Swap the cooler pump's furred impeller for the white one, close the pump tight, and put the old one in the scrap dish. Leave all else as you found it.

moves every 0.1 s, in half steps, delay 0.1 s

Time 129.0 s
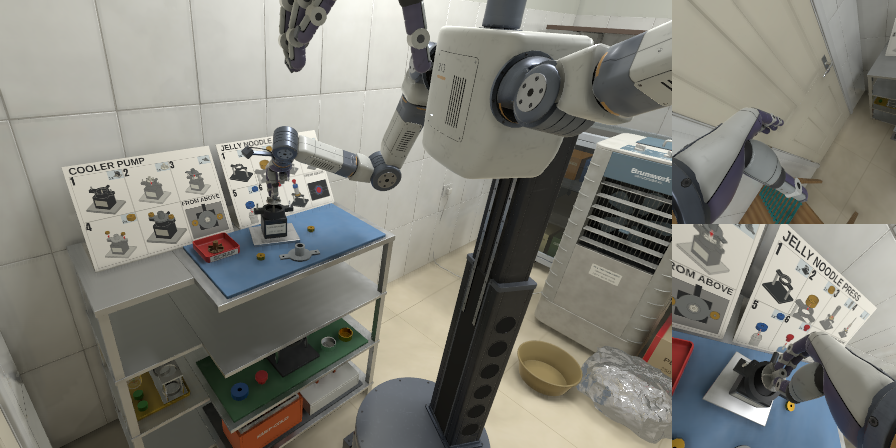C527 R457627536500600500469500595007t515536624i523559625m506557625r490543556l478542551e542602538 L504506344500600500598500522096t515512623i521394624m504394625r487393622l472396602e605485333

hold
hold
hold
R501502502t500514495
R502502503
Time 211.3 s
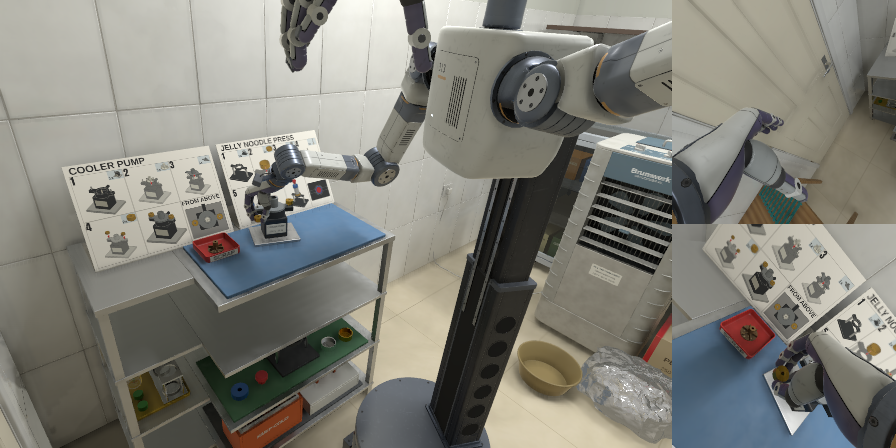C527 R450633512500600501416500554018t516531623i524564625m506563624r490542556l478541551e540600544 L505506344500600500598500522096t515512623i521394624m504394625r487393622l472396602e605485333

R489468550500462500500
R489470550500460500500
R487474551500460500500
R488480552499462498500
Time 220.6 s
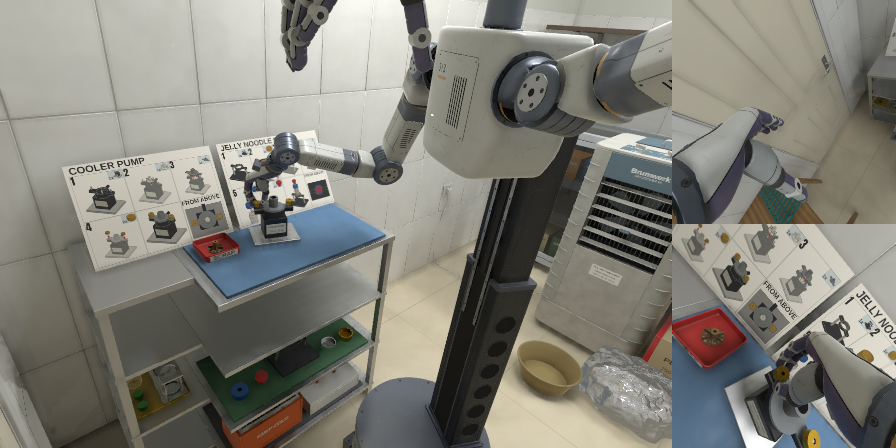C527 R445633532500600500423500564018t514531624i524565625m507563624r490540561l479540555e544600546 L505506344500600500598500522096t515512623i521394624m504394625r487393622l472396602e605485333

R497500499502620499500r500500497l500500498e423496386
R497500499502620499500t503516495i499493498m500493497l500500498
R497500499502618499500t503514496i499494498m500494498r500501498l500501498
R498498501502608499500t503512496i499495498m500495498
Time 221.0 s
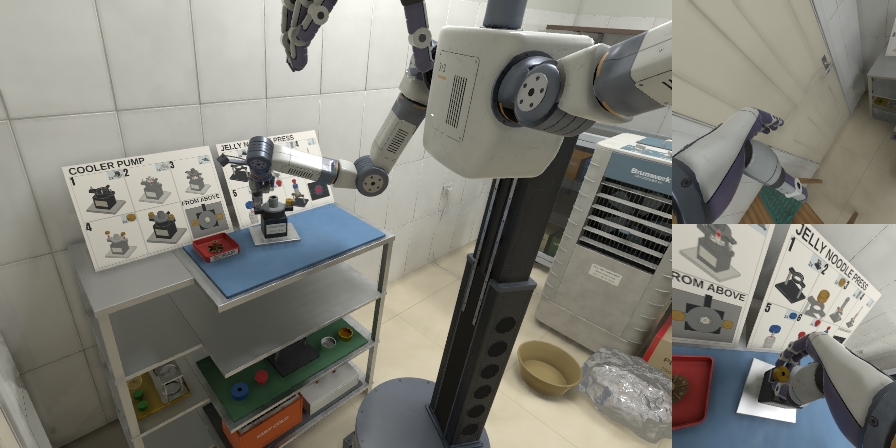C527 R445633532500600499495501600018t514531624i524564625m506563625r491540558l479540553e530601522 L505506344500600500598500522096t515512623i521394624m504394625r487393622l472396602e605485333

R498498501502574499500t503511497i499496499m500496499r499501499l500501499
Rt503510497r499501499l500501499
Rt503513496i499494498m500494497
Ri499493498m500493497r500501499l500501499
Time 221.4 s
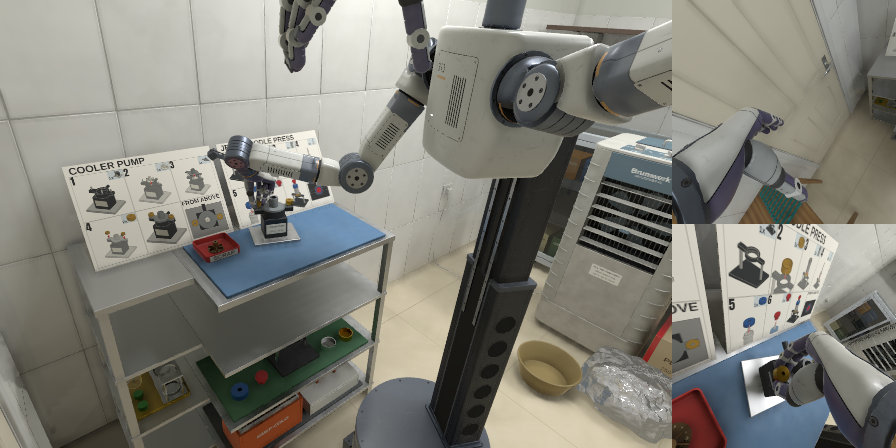C527 R445633532500600500536500593018t514531624i524564625m506564625r490541557l478541552e518595511 L504506344500600500598500522096t515512623i521394624m504394625r487393622l472396602e605485333

R498500501t503515496i499492498m500492497r500501499
R498500501500488500500t502509498i499496499m500496499
R497498499500454500500t500502500i500499500m500499500r500500501e532520532
R497500499500418500500t500498500i500502500m500502500r500499501l500499501
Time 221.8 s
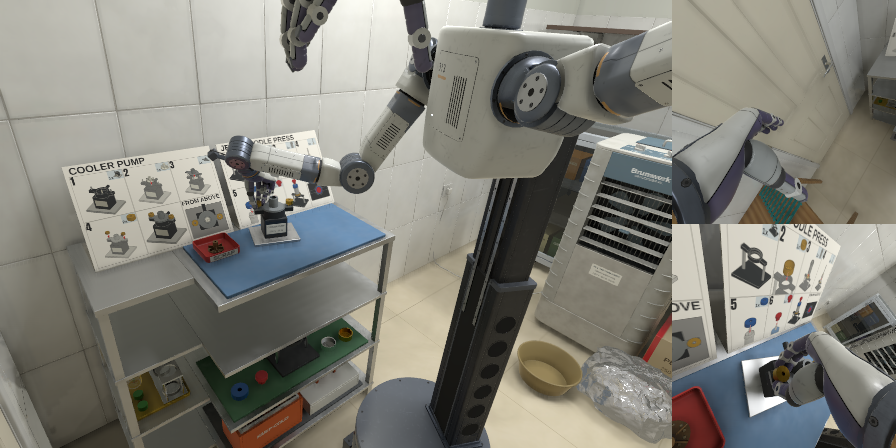C527 R445633532500600500530500595019t514530624i524564625m506564625r490542556l478542551e519595512 L505506344500600500598500522096t515512623i521394624m504394625r487393622l472396602e605485333

R497500499500394500500t500497500i500504500m500503500
R497500499500386500500
R499500498500382500500i500501500e577514607
R499500498500382500500
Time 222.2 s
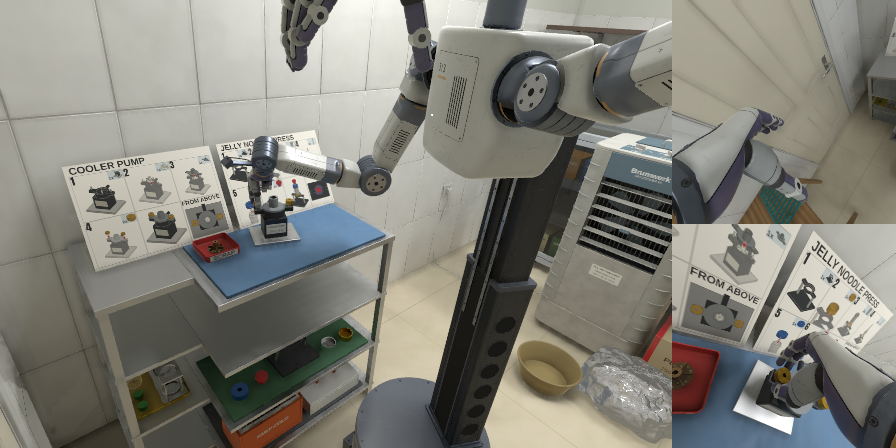C527 R444632532500600501458499591025t514527624i524568625m506567625r490541557l478541552e532602525 L505506344500600500598500522096t515512623i521394624m504394625r487393622l472396602e605485333

R500502500498382501500t500499500m500501500r500500501
R500502500498384501500t501502500m500499500r500499509l501498508
R498500501498388501500t501508498i499497499m500497499r500499508l501498507
R498498501498422501500t502515497i499494499m500493498r500500503l501500503
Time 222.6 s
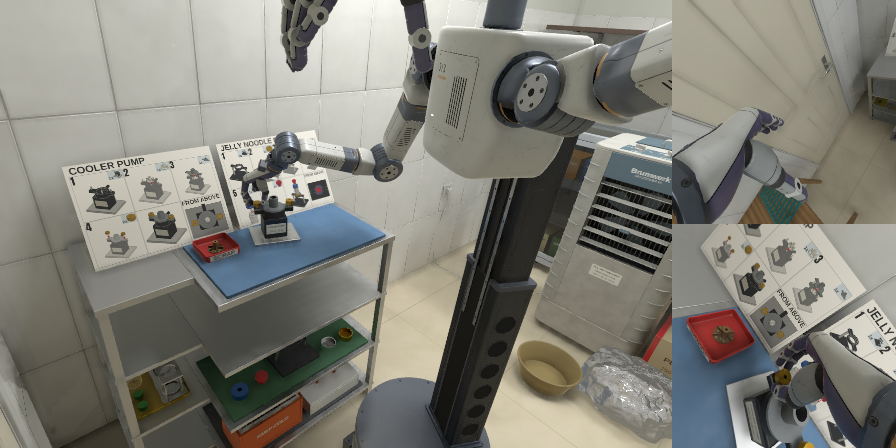C527 R444633532500600501405500532025t515527624i524567625m506567625r490540562l478539556e544599549 L505506344500600500598500522096t515512623i521394624m504394625r487393622l472396602e605485333

R498498504498496501500t501521494i499492498m500491497r500500497l501501497e500494514
R497500502497564499500t500520494r500500497l501501497e490530435
R494500502498604501500t499519494i499495499m499492497r500500497l500500498
R494500502500618500500m499491497r500500497l500500498
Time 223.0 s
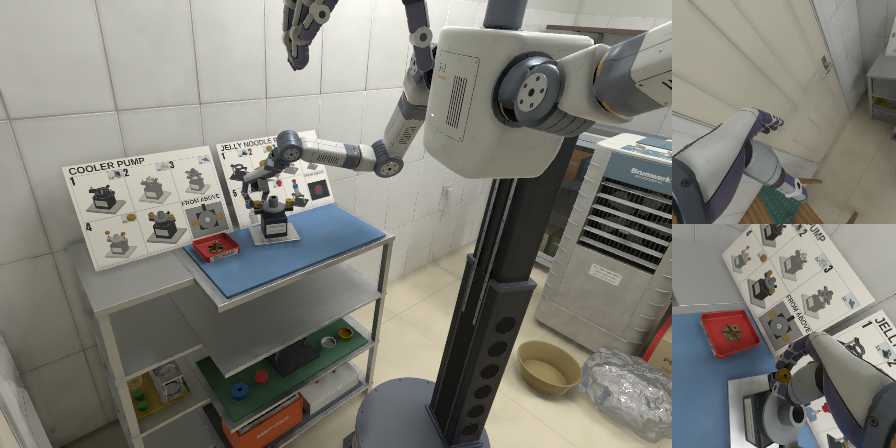C527 R444633531500600500407500537017t518531624i523560624m507564625r490540561l479540555e545597554 L505506344500600500598500522096t515512623i521394624m504394625r487393622l472396602e605485333

R497500502500622500500e440520375
R498500501500624500500t499518494m500490496r500501497l500501498
R498500501502622499500t499516495m500489496l500501498
R500500500501620497500t499515495i500497499
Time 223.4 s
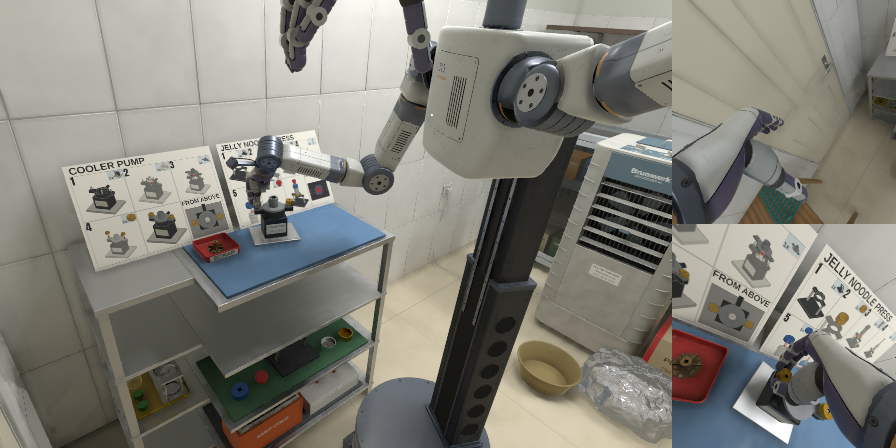C527 R444633532499600500465500594015t517532624i522560624m506565625r490541558l478541553e535602529 L505506344500600500598500522096t515512623i521394624m504394625r487393622l472396602e605485333

R501500497501614497500t499513496i500498499m500491497r500501499l500501499
R501500494501578497500t499508498i500499500m500494499
R503500493502506499500t500501500i500499500m500498500r500500501l500500501e493498500
R503500493500438500500t501497500i499501500m499500499r500499501l500499501e547526544
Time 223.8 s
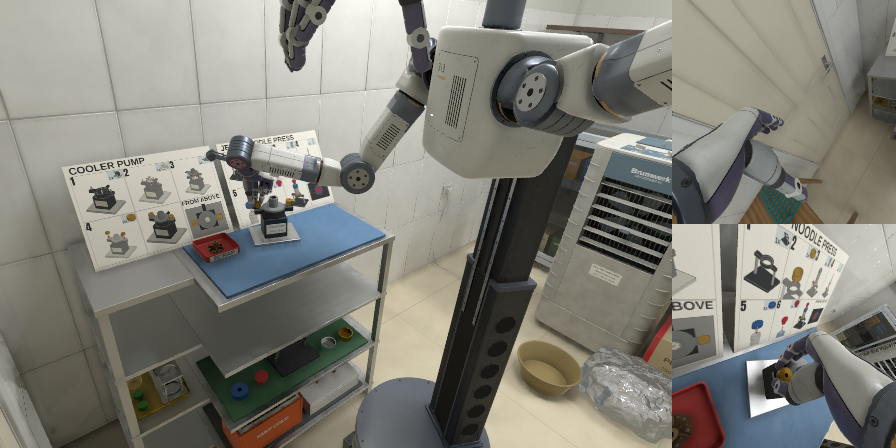C527 R443632532500600500527500596016t517533624i523561624m507568626r490542557l478542552e519596512 L504506344500600500598500522096t515512623i521394624m504394625r487393622l472396602e605485333

R505502497500398500500t501495500i499503500m500501499
R503502498500386500500m500501499
R502502499500382500500e581518605
R500500500500380500500t499498500
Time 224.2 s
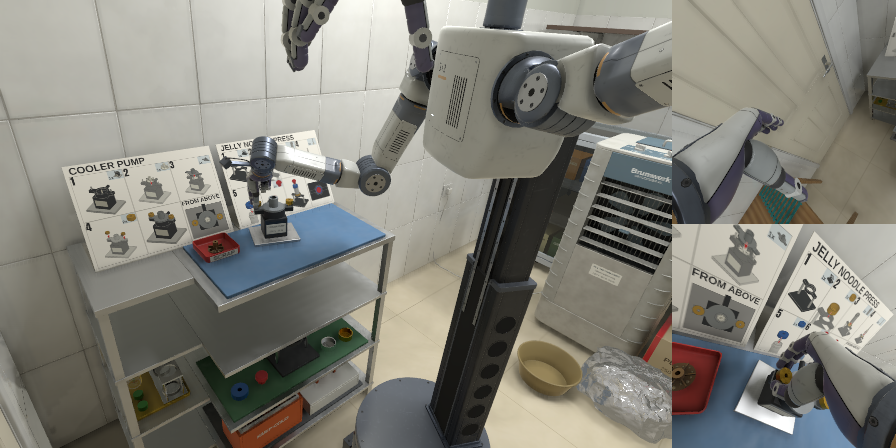C527 R444633531500600501459499591022t518529624i522564625m507569625r490541558l478541553e532601524 L505506344500600500598500522096t515512623i521394624m504394625r487393622l472396602e605485333

R501500502500380500500t498498500i501502500m500499500r500500503l500500502
R502500503497384499500t498502501i502499501m500495500r500500508l501498507
R502500503497390499500e528450627
R500498504497424502500t499502499i500501500m500499499
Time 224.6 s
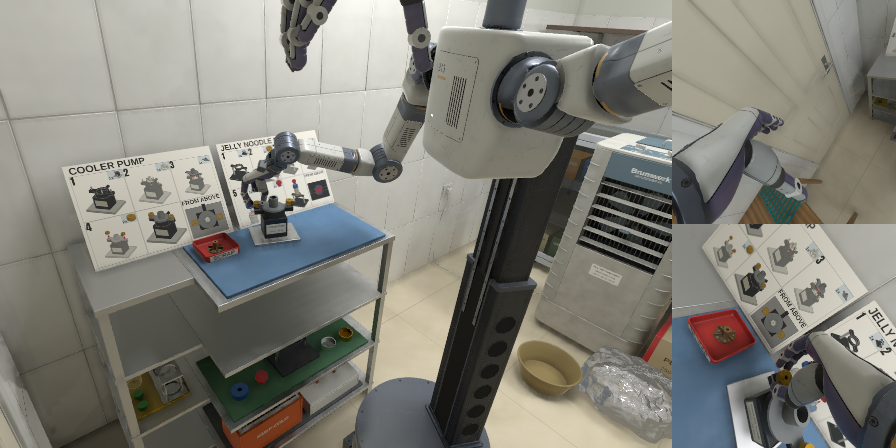C527 R444633531501600501405500531023t516527624i524564625m507566625r490540563l479539557e544599548 L505506344500600500598500522096t515512623i521394624m504394625r487393622l472396602e605485333

R498498504498498501500t499508498i499499499m500499499r500500499l500501500
R498500504498566501500t498502499r500500501l500501500
R496500500498604501500t498509498i500496499m500496499r500500499
R496500500500618500500t500516496i500493499m499493498r500500498l500500498
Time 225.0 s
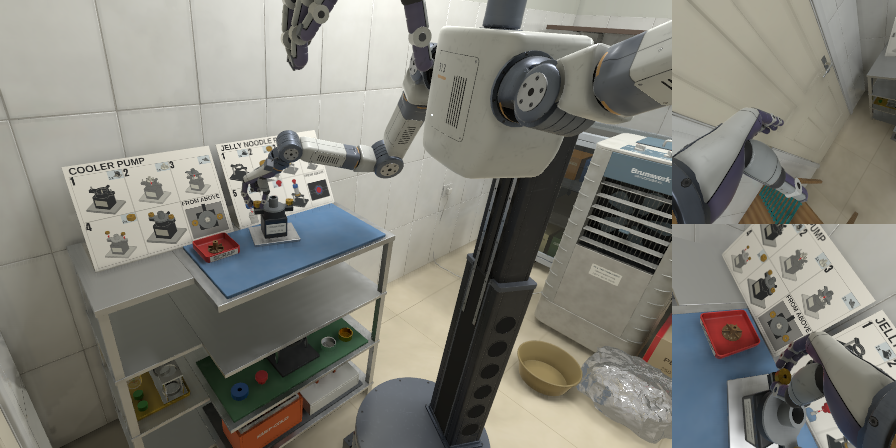C527 R444633532500600500407500536021t515528624i523563625m507565624r490540565l479540559e545597553 L505506344500600500598500522096t515512623i521394624m504394625r487393622l472396602e605485333

R496500500500624500500t503521494i499491498m499491497e438518373
R496500500500622500500m499490497r500500497l501500497e421496406
R496500500502622499500m500489496r500500497l501501498e411480416
R497500499502620499500t503515495i499495498m500491497l501501498
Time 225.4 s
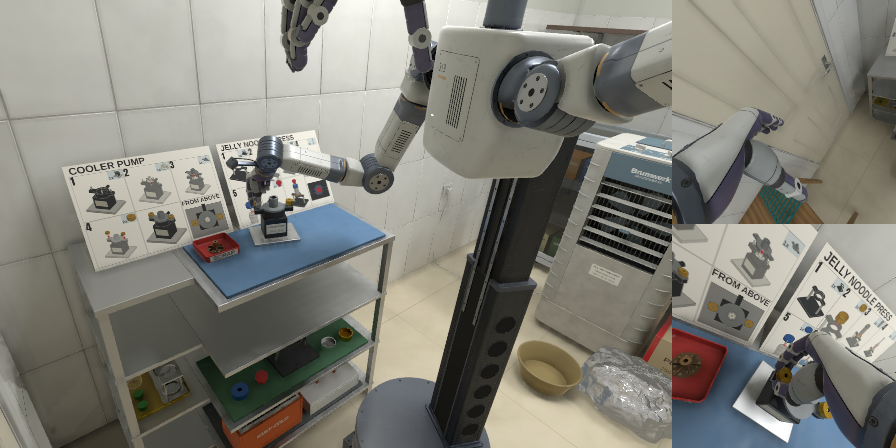C527 R444633532500600500464500593016t515531624i523560624m506565625r491540562l479540556e535602530 L505506344500600500598500522096t515512623i521394624m504394625r487393622l472396602e605485333

R499498498502616499500t502513496i499496499m500492497r500500497l500500498
R500498496502582499500t501508498i500498499m500495498r500500499l500500499
R498500494502506499500t500501500i500499500m500499500r500500501l500500501
R500500496500438500500t500497501i500500499m500500499
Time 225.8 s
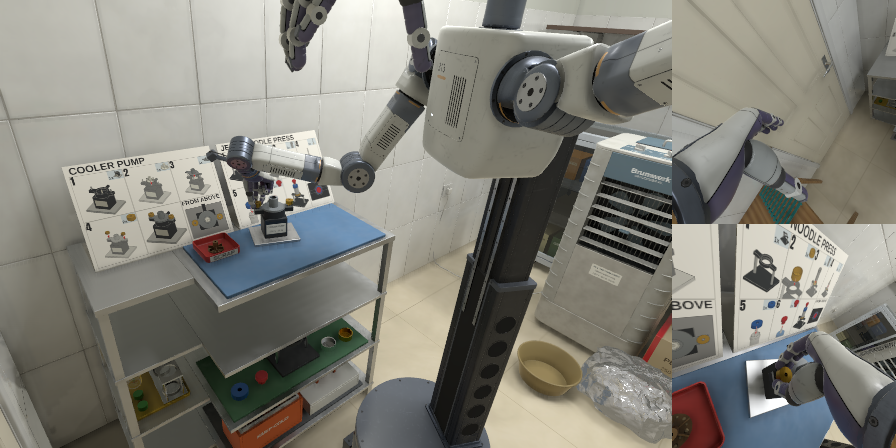C527 R443633532500600500527499596017t515532624i524561625m506567626r491540560l479540554e519596515 L504506344500600500598500522096t515512623i521394624m504394625r487393622l472396602e605485333

R503500498500398500500t500494500i500502499m500501499
R502500499500386500500i500502500
R502500499500384500500m500501500
R501500502500384500500i500502500
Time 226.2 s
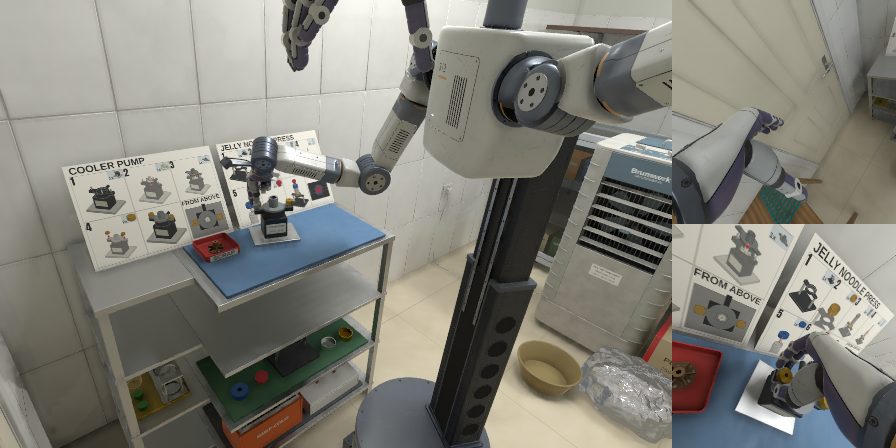C527 R444633531500600501458499591024t515527624i524563624m506569625r491540561l479540556e532601526 L505506344500600500598500522096t515512623i521394624m504394625r487393622l472396602e605485333

R501502502500382500500t500499500i500503500m500499500r500500502l500500502e560482628
R500500504498384501500t500504501i500499501m500496500r499500505l500499504
R500500504497390499500t500503501
R500498504497424499500t500499500m500496500
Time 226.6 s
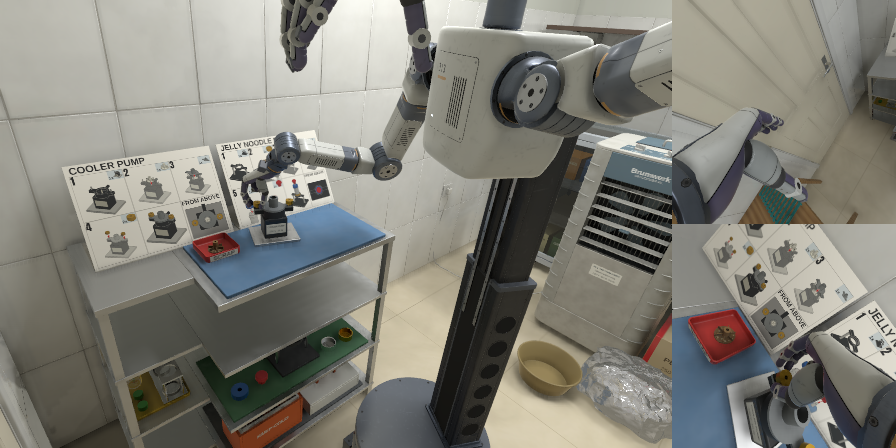C527 R444633531500600501405500531024t515527625i524565625m506567625r490540565l479540558e543598550 L505506344500600500598500522096t515512623i521394624m504394625r487393622l472396602e605485333

R499498506498498501500t499504499i500500499m500500499
R498502504498566501500t499511497i499498499m500498499r500500498l500500498
R497502499498604501500t500519495i499495498m500495498r500500497l501500497
R496498500500616500500t502520494i499494498m500493498e457536376
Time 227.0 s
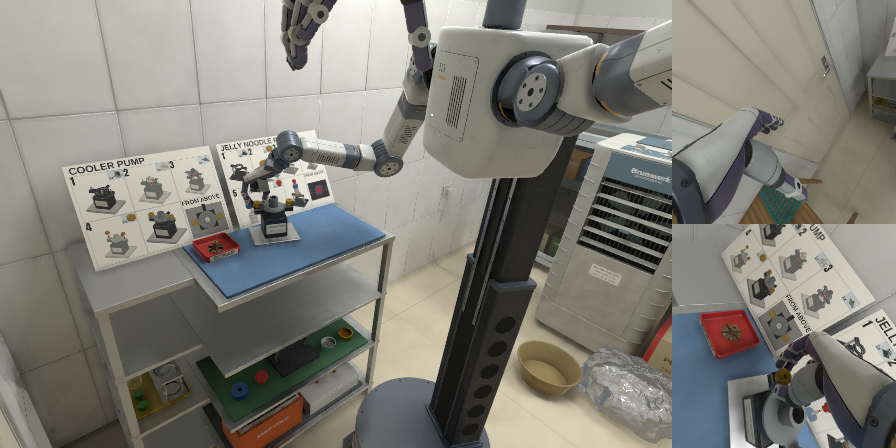C527 R445633532500600500407500537020t515529624i523562625m506565624r490540565l478539559e545597554 L505506344500600500598500522096t515512623i521394624m504394625r487393622l472396602e605485333

R494498502500622500500t502519494i499493498m500491497r500500497l501501497
R494500502502624499500m500490496r500500497
R496500500502622499500m500489496l500500498
R497498499502620499500r500500497l500500498e410470403
